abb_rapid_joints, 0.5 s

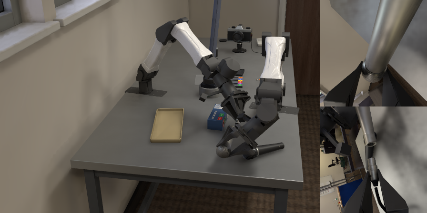R joints 66 37 89 -1 99 -100, 371 229 939, 47 67 -57, -8 -61 -79, 18. L joints -8 37 83 26 47 24, 564 237 916, 50 -62 -61, -8 67 -74, 45. Camera 1715 580 1619, -82 -40 -41, -42 91 -5
T_ROB_R: MoveAbsJ [66.1,37.3,88.8,-0.6,99.3,-100.0], vmax, fine, tool0;
T_ROB_R: g_MoveTo 17.6;
T_ROB_L: MoveAbsJ [-7.5,37.0,83.4,25.6,47.4,23.8], vmax, fine, tool0;
T_ROB_L: g_MoveTo 44.5;

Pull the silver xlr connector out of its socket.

T_ROB_R: MoveAbsJ [70.0,37.3,88.8,-0.5,92.4,-101.0], vmax, fine, tool0;
T_ROB_R: g_MoveTo 7.5;
T_ROB_L: MoveAbsJ [-7.8,37.3,82.2,20.8,48.8,23.0], vmax, fine, tool0;
T_ROB_L: g_MoveTo 34.5;
